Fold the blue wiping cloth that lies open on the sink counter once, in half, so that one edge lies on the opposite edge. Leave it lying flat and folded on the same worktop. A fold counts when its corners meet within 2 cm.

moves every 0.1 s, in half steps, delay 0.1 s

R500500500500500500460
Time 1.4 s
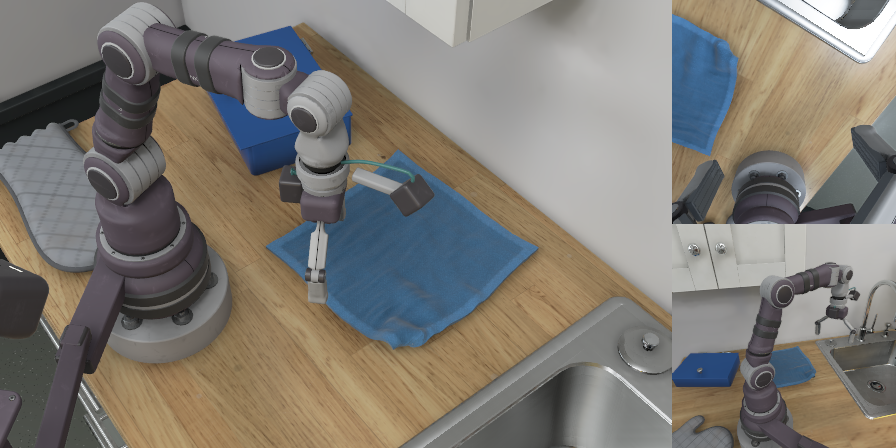C549 R495667383500600500484500401092e454623409

R509516514500500500460
R524540539500498500460
R541564562500494500460
R550582579500494500460
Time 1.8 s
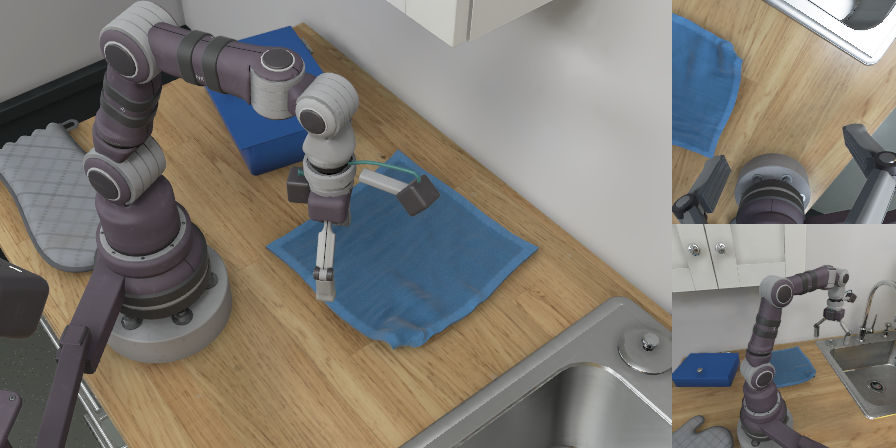C549 R498672388500600500484500401075e456623410

R554592586500492500460
R554596589500492500500
R553600587501490499500
R553604584501490499500
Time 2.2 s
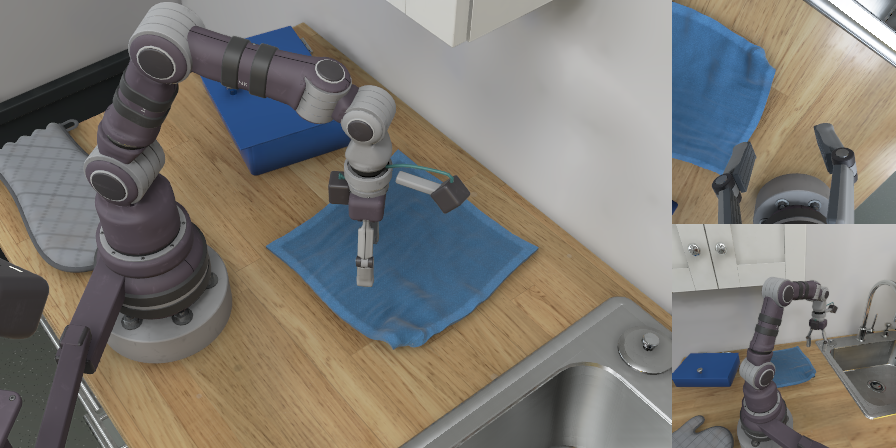C549 R507688401499600500489500401039e463626411

R550610579501490499500
R544614571501490499500
R533612555501490499500
R523604537501490499500
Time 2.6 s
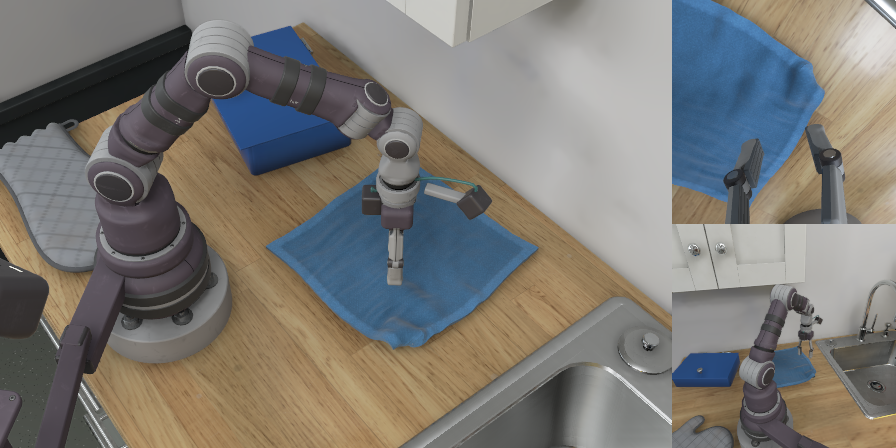C549 R514706413499600500495500400035e474633413

R514578521
R507546510
hold
hold
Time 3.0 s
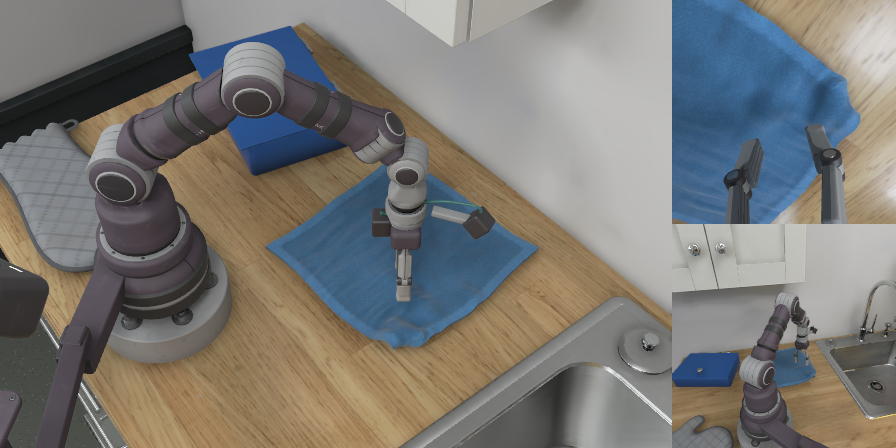C549 R516716416500600500498500400035e478639414

R500502500500498500500
hold
hold
R501528501
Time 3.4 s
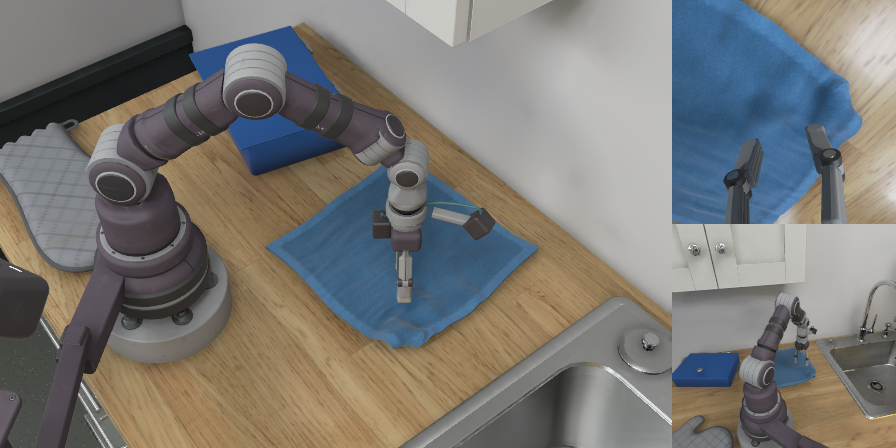C549 R516716416500600500499500400035e478639414

R503552503
R504564501
R501556501
R501538501
